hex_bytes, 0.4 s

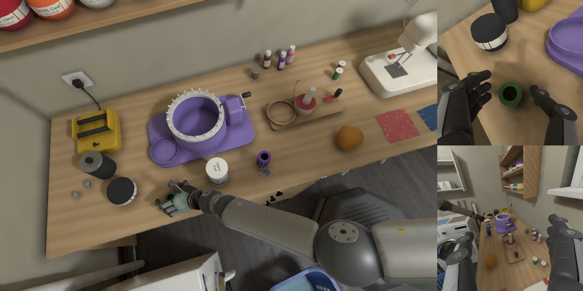R 712 371 521, -100 7 3, 3 1 100, 126, tips 0 -75 145, 23 74 147, 0 74 147, -23 74 147. L -239 792 136, -74 64 20, 46 27 84, 67, tips 0 43 145, 23 -41 147, 0 -41 147, -23 -41 147. Camera 834, -7 92 39, 100 7 0

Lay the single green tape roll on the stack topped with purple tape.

7FF8027FA8008008000008008008008008008008008008008008008007C381C84B8008008007FF8007E17F48007FA7F38008128008007F97F3
